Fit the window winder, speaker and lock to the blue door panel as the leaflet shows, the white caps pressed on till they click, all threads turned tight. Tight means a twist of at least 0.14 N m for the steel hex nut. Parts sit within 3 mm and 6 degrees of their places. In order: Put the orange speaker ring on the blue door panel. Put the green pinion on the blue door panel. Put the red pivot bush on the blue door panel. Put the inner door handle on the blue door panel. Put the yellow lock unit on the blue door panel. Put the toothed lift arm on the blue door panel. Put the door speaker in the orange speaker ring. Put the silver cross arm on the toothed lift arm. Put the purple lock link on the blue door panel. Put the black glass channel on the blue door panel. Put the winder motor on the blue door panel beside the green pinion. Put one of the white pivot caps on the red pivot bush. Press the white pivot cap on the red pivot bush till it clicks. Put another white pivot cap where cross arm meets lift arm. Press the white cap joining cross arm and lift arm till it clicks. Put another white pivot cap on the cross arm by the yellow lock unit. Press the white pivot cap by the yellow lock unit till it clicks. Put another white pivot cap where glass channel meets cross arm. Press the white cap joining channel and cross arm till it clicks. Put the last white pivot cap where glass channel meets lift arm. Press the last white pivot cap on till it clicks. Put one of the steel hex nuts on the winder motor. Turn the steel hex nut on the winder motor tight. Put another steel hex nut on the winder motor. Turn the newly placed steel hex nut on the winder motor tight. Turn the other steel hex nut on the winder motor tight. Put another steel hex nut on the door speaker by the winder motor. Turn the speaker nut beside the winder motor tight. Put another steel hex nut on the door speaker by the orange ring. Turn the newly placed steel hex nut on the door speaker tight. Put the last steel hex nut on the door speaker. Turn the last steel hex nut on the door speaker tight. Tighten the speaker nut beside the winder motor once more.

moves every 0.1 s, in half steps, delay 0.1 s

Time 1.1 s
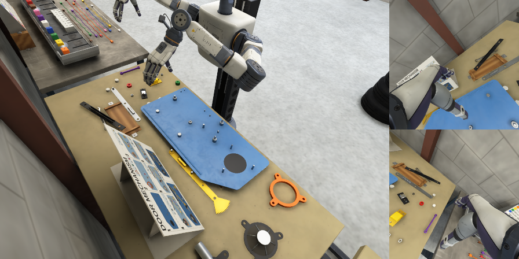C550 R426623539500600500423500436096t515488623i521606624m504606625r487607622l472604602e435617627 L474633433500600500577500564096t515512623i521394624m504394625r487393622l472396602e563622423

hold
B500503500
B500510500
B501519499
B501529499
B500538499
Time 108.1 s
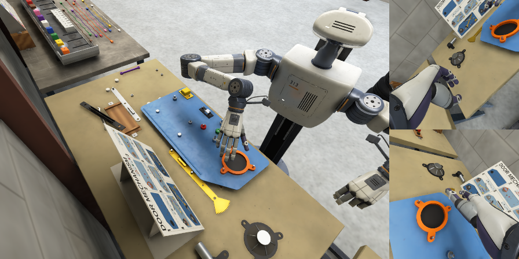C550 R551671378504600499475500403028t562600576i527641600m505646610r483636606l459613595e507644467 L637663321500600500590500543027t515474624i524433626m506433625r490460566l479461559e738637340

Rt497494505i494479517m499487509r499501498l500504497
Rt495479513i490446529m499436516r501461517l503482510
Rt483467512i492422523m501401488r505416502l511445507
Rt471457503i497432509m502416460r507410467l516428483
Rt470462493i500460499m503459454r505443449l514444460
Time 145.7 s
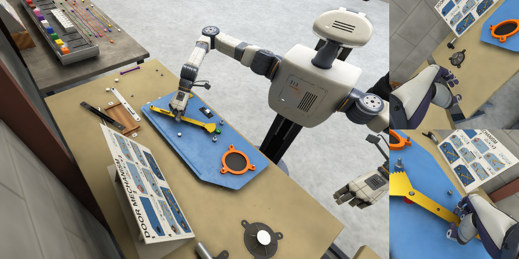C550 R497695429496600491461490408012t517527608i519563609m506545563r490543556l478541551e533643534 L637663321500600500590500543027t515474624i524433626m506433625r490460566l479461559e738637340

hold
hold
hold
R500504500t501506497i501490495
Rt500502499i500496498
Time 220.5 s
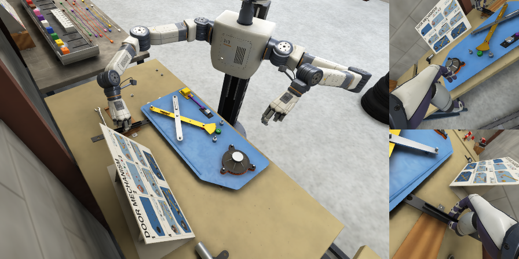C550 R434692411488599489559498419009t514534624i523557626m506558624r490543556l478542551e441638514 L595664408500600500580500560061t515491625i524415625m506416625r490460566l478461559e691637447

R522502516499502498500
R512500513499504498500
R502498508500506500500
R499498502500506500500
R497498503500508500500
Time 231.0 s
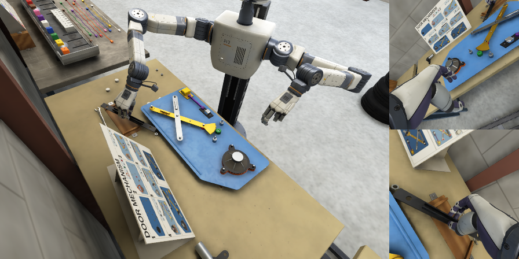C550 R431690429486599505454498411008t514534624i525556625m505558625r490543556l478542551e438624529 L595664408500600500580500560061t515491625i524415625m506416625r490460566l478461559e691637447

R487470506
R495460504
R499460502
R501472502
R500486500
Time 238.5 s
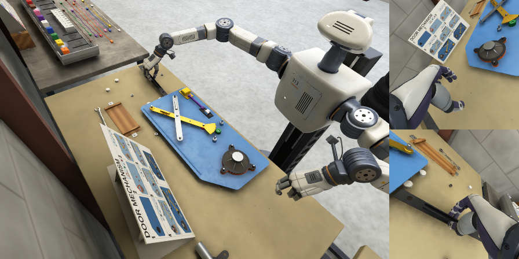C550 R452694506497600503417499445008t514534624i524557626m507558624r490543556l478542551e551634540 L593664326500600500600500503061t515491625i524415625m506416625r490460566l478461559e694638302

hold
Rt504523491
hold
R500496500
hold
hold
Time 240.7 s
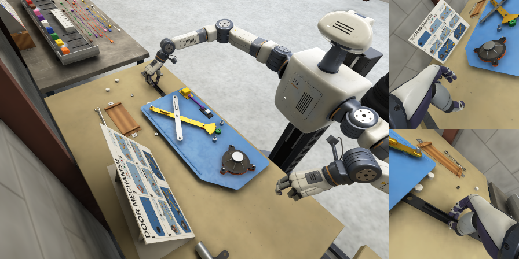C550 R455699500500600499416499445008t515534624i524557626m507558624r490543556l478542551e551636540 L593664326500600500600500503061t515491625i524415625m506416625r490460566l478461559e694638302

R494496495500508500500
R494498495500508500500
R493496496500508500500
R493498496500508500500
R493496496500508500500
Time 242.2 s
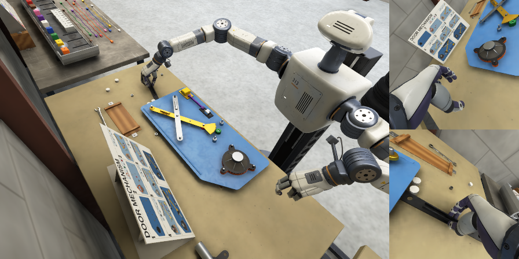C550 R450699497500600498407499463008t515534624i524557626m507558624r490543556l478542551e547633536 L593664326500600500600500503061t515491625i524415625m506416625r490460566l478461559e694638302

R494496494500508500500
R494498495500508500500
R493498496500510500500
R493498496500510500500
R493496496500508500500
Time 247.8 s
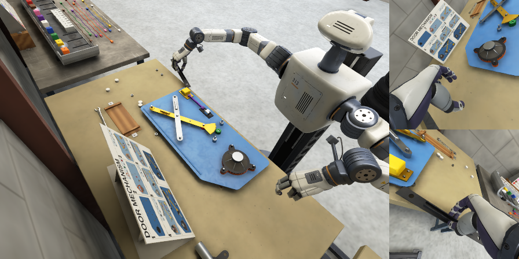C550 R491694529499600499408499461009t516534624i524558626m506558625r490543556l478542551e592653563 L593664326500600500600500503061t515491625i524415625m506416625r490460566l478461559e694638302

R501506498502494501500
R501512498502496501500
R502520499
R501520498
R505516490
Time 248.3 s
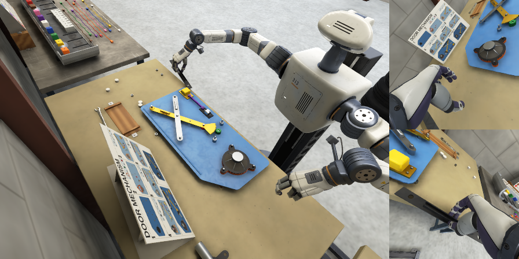C550 R492697529499600501409499458008t515534624i524557626m506558625r490543556l478542551e592653563 L593664326500600500600500503061t515491625i524415625m506416625r490460566l478461559e694638302

R509508481500502500500
R507500483500504500500
R504498493500506500500
R499496498500508500500
R499498498500508500500
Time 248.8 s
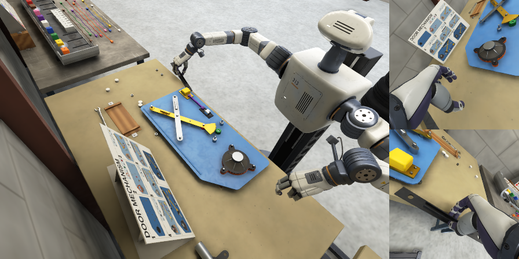C550 R493699526499600501408499462008t515534624i524557625m506558625r490543556l478542551e592653563 L593664326500600500600500503061t515491625i524415625m506416625r490460566l478461559e694638302

R499498498500508500500
R499498498500508500500
R499496498500508500500
R499496498501508502500
R499496498501508502500
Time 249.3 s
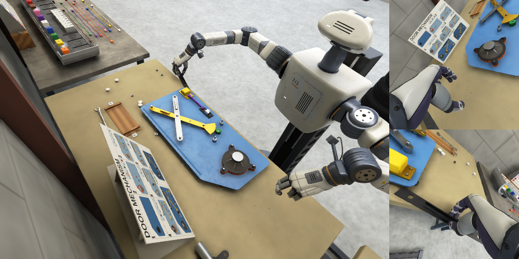C550 R492699526499600501405499468008t515534624i524557625m506558625r490543556l478542551e592652564 L593664326500600500600500503061t515491625i524415625m506416625r490460566l478461559e694638302

R500498500500508500500
R499498498500508500500
R499498498500508500500e499508498
R499498498500508500500e499508498
R499498498500508500500e498502499
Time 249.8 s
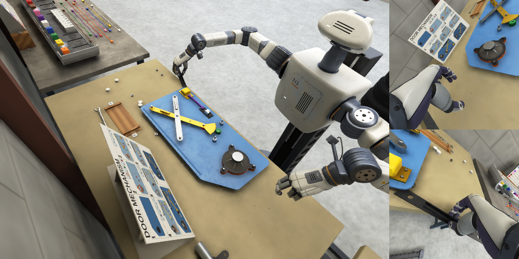C550 R492699525498600501403499474008t515534624i524557625m506558625r490543556l478542551e592653563 L593664326500600500600500503061t515491625i524415625m506416625r490460566l478461559e694637302

R499498498500508500500
R499496498500508500500
R500496500500508500500
R500498500500508500500
R498498499500508500500
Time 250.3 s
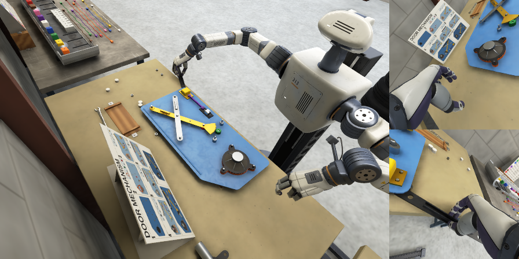C550 R492699525498600501402499482008t515534624i524557625m506558625r490543556l478542551e592653563 L593664326500600500600500503061t515491625i524415625m506416625r490460566l478461559e694637302

R499498498500508500500
R499496498500508500500
R499496498500508500500
R499498498500508500500
R499498498500508500500
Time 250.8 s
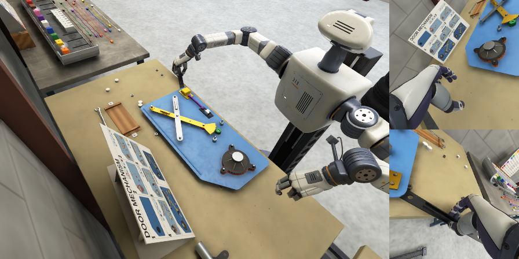C550 R491699525499600501401499488008t515534624i524557625m506558625r490543556l478542551e591652563 L593664326500600500600500503061t515491625i524415625m506416625r490460566l478461559e694637302

R499498498500508500500
R499496498500508500500
R499498498500508500500
R499498498500508500500
R499498498500508500500
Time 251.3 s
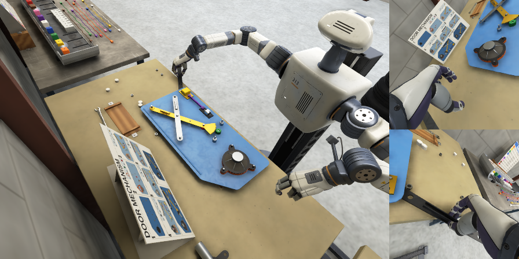C550 R491699525499600501400499495008t515534624i524557625m506558625r490543556l478542551e590651563 L593664326500600500600500503061t515491625i524415625m506416625r490460566l478461559e694637302

R500496500500508500500i498487495m499490495
R499498498500508500500
R499498498500508500500
R499498498502508499500
R499496498500508500500
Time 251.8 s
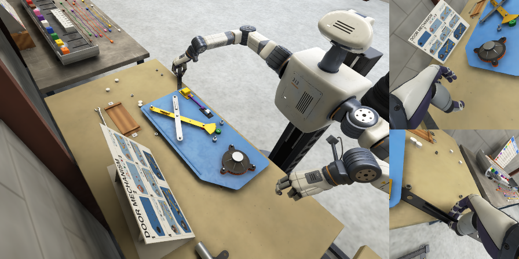C550 R491699524499600501400499502008t515534624i524557626m506558625r490543556l478542551e589651563 L593664326500600500600500503061t515491625i524415625m506416625r490460566l478461559e694637302

R499496498500508500500
R500498500500508500500
R499498498500508500500
R499498498500510500500
R499498498500508500500
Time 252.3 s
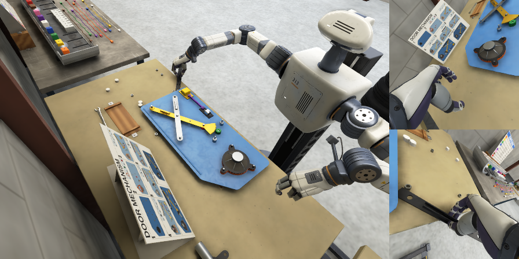C550 R491699524499600501400499509008t515534624i524557626m506558625r490543556l478542551e588650563 L593664326500600500600500503061t515491625i524415625m506416625r490460566l478461559e694637302

R500498500500508500500
R502498501500506500500
R506494505500506500500
R507480508e509512502
R505464509e506512500
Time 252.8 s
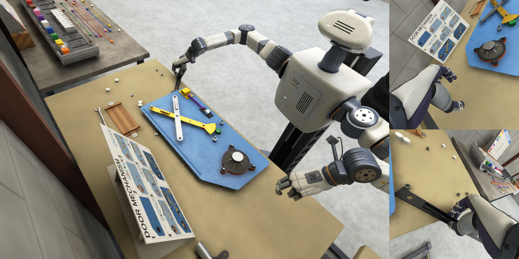C550 R491698525499600501401499515008t515534624i524557626m506558625r490543556l478542551e589650563 L593664326500600500600500503061t515491625i524415625m506416625r490460566l478461559e694637302

R502454506
R501454502
R502470499
hold
R500496500
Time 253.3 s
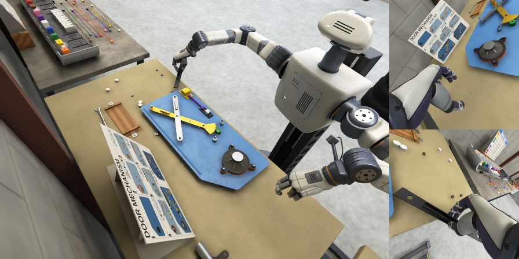C550 R492690526499600501401499515008t515534624i524557626m506558625r490543556l478542551e589651563 L593664326500600500600500503061t515491625i524415625m506416625r490460566l478461559e694637302

hold
hold
hold
R500472500
R500446500
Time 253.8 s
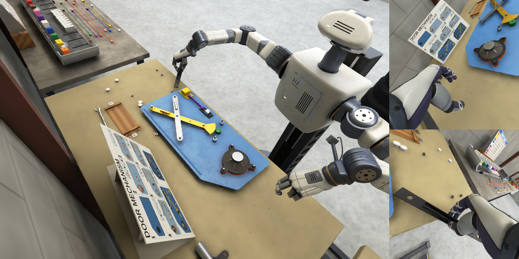C550 R492689526499600501401499515008t515534624i524557626m506558625r490543556l478542551e589651563 L593664326500600500600500503061t515491625i524415625m506416625r490460566l478461559e694637302

R501416498
R501404498e479494494
R501412498e479494494
R500436500
R500466500
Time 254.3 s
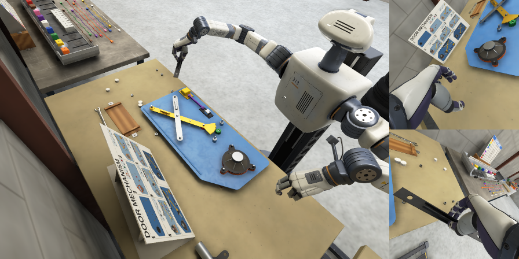C550 R492670526499600501401499515008t515534624i524557626m506558625r490543556l478542551e585649562 L593664326500600500600500503061t515491625i524415625m506416625r490460566l478461559e694637302

hold
hold
R502498499
hold
B500503497
B498512487
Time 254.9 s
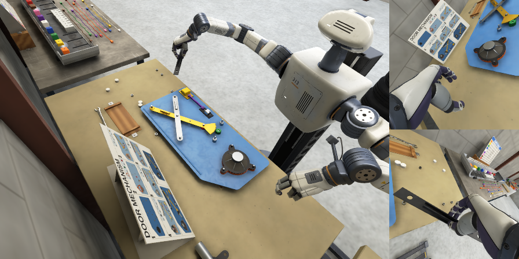C550 R492668526499600501401499515008t515534624i524557626m506558625r490543556l478542551e584648561 L593664326500600500600500502061t515491625i524415625m506416625r490460566l478461559e694637302

B494525473
B491537459
B488548448
B485555440
B481558437
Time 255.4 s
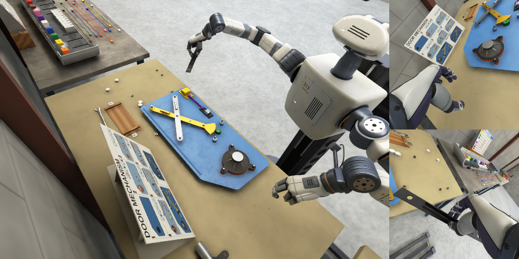C550 R521668533499600501405499530008t515534624i524557626m506558625r490543556l478542551e618648554 L589664320500600500599500487061t515491625i524415625m506416625r490460566l478461559e685637281

B477558435
Rt504522491 B475555437
B476549442
B478539452
B482529463
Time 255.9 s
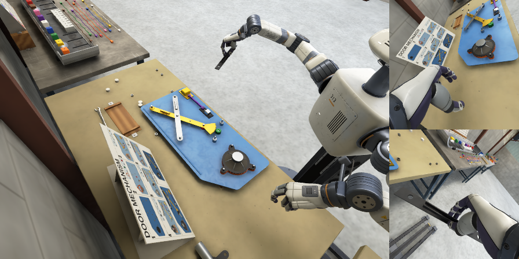C550 R571668539499600501414498552008t515534624i524557626m506558625r490543556l478542551e667648538 L588664315500600501593500464061t515491625i524415625m506416625r490460566l478461559e672637256

B489517478
B496506491
hold
hold
hold
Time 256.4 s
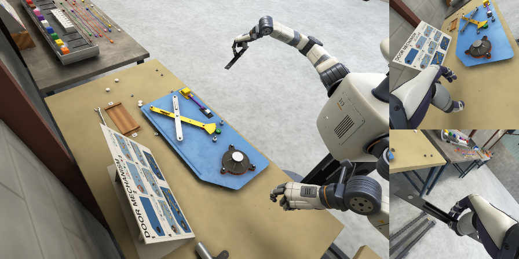C550 R576668540500600501416499554008t515534624i524557626m506558625r490543556l478542551e675648535 L587664316500600500592500461061t515491625i524415625m506416625r490460566l478461559e670637253

hold
hold
hold
hold
hold
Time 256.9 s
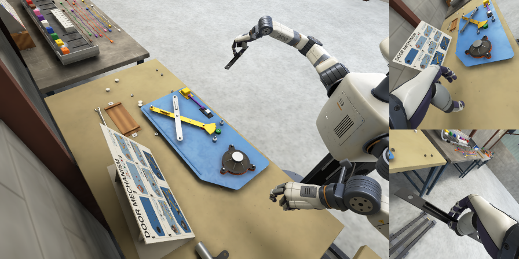C550 R576668540500600501416499554008t515534624i524557626m506558625r490543556l478542551e675648535 L587664316500600500592500461061t515491625i524415625m506416625r490460566l478461559e670637253

hold
R492498475500504500500
R484500448500510500500
R473502416500516500500
R467502397500520500500
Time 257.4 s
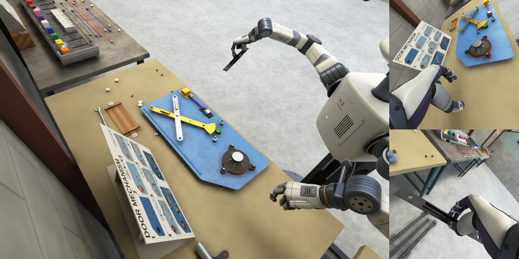C550 R573669529499600501420499560008t515534624i524557626m506558625r490543556l478542551e672645535 L587664316500600500592500461061t515491625i524415625m506416625r490460566l478461559e670637253

R462502382500522500500
R462504382500522500500
R460504381500522500500
R460504382500522500500e391422472
R465508391500522500500e395430465
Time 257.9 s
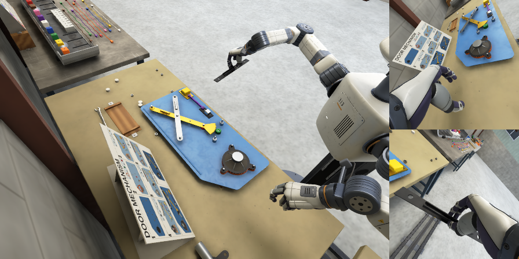C550 R564670502500600502431499573008t515534624i524557626m506558625r490543556l478542551e649628533 L587664316500600500592500461061t515491625i524415625m506416625r490460566l478461559e670637253

R469510405500520500500e401440457
R480520433500514500500e429468467
R488524460498508501500e458482477
R494532481
R497536490
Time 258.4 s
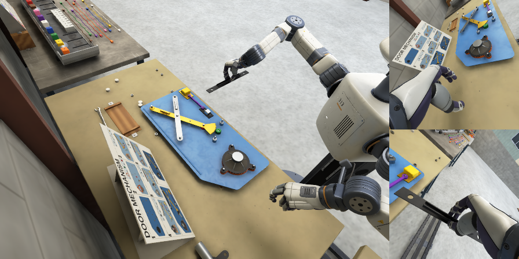C550 R559677487500600501440499580008t515534624i524557626m506558625r490543556l478542551e633620525 L587664316500600500592500461061t515491625i524415625m506416625r490460566l478461559e670637253

R499542496500500500500
R499546498
R499548498
R502548499
R502544499
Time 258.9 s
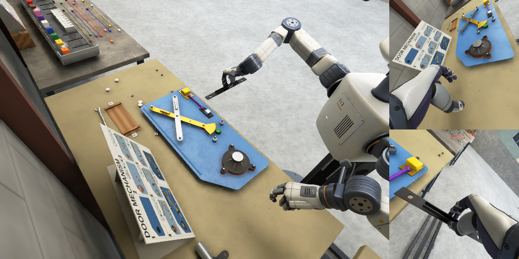C550 R559688486500600502440499580008t515534624i524557626m506558625r490543556l478542551e631623525 L587664316500600500592500461061t515491625i524415625m506416625r490460566l478461559e670637253

R500538500
R500522500
R500508500
hold
hold
R500498500502504501500
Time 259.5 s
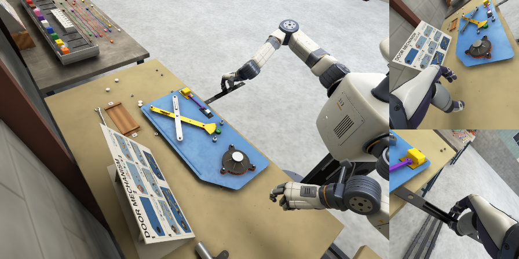C550 R559693486500600501440499580008t515534624i524557626m506558625r490543556l478542551e630625525 L587664316500600500592500461061t515491625i524415625m506416625r490460566l478461559e670637253

R501502502505506503500t502522492
R502510499e489494493
R502518499502502501500
R499522498
R495522497e491514497
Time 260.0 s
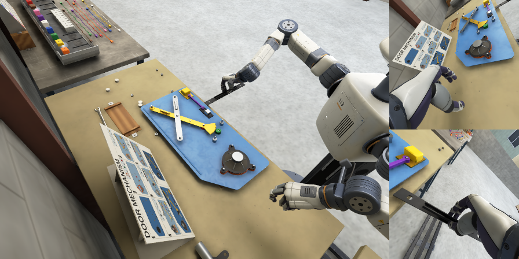C550 R559697487499600504442496581009t515534624i524557625m506558625r490543556l478542551e628625524 L587664316500600500592500461061t515491625i524415625m506416625r490460566l478461559e670637253

R484514488e481518491
R473504479
R467498473
R464498471
R464498471
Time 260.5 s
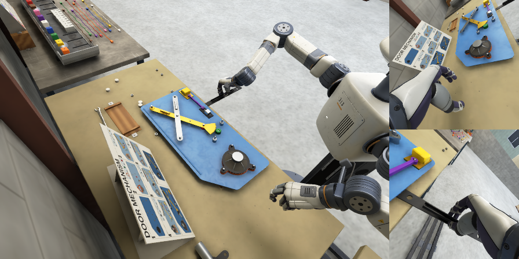C550 R552699481499600504442496581009t515534624i524557625m506558625r490543556l478542551e621627519 L587664316500600500592500461061t515491625i524415625m506416625r490460566l478461559e670637253

R465498473
R465498473
R465496473
R464496471
R465496473e467492466
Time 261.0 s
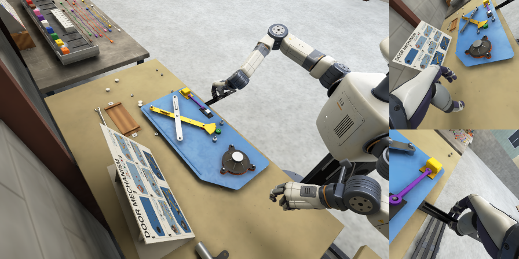C550 R543699474499600504442496581009t515534624i524557625m506558625r490543556l478542551e612627512 L587664316500600500592500461061t515491625i524415625m506416625r490460566l478461559e670637253

R465498473
R465496473
R464496471
R465498475
R475498478500498500500
